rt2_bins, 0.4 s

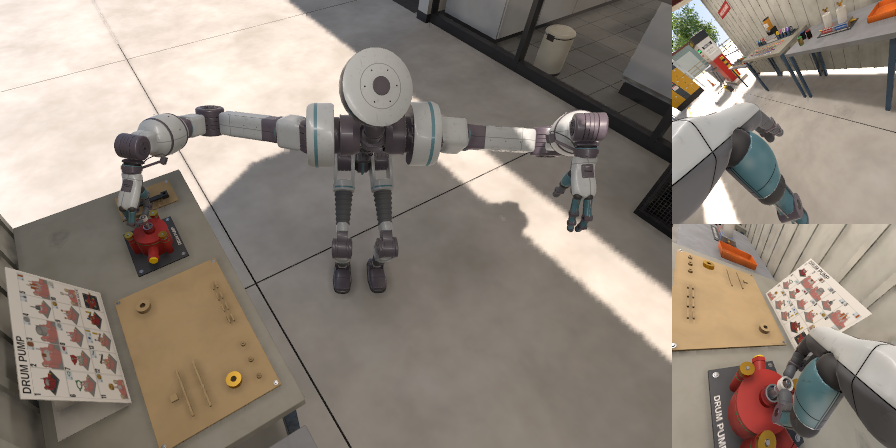R 409 -800 131, 3 -1 -100, 97 -23 3, 9, tips 24 37 133, 26 76 135, 9 56 79. L 508 569 259, 0 0 -100, -100 0 0, 119, tips 21 14 152, 30 -130 154, 6 -130 154. Base. Camera 1401 -153 1230, -66 1 -75, 2 100 0

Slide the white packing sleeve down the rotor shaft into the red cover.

0 128 128 120 128 128 128 255 128 128 128 128 128 128 128 128 128 128 128 128 128 128 128 0 128 128 128 128 128 128 128 128 128 128 128 128
